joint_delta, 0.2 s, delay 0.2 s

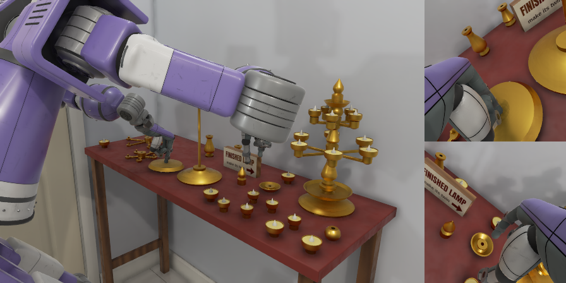R joints 84 62 -69 122 40 -67 58, 497 -203 123, 0 0 -100, 99 10 0, 29, tips 17 17 125, 21 83 125, 5 40 64, -10 38 59. L joints 66 52 -71 123 16 -73 73, 449 153 28, 1 0 -100, -100 0 -1, 0, tips 21 -44 80, 16 -52 126, 6 -43 74, -10 -40 67. Torso joints 398. Base. Camera -201 -783 431, 65 70 -29, 73 -68 1

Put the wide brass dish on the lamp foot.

R500500500500500500500501t500500500i500500500m500500500r500500500 L490494477528474474527500t500500500i500503499m500500500r500500500 B500500500
